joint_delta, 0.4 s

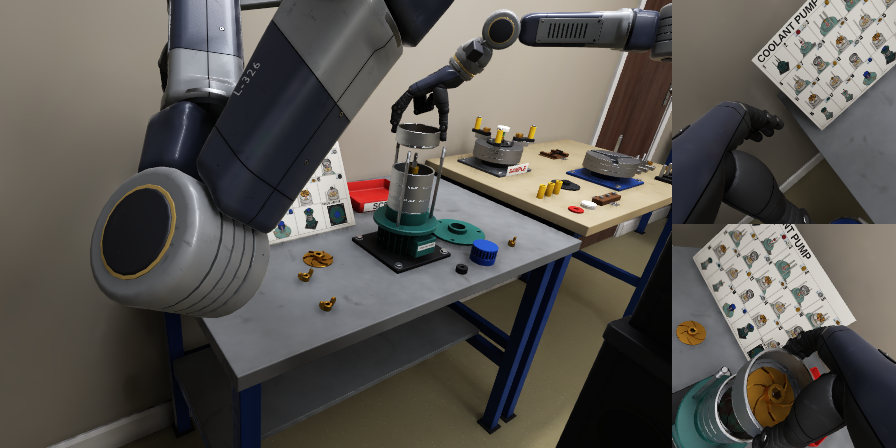R joints 50 80 -96 96 75 -48 7, 521 -128 289, 1 0 -100, 74 68 1, 87, tips 15 -2 125, 24 99 125, 6 100 126, -10 42 56, -22 42 51. L joints 92 41 -67 127 47 -94 8, 383 329 336, 0 0 -100, -100 0 0, 96, tips 15 12 123, 21 -106 124, 4 -106 125, -13 -107 122, -28 -104 102. Torso joints 709. Base. Camera -222 424 491, 80 -40 -43, -41 -91 8

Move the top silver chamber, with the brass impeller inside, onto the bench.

R430522508606389445720485t504560491i497464500m499468496r499502499l500500500 B500500500
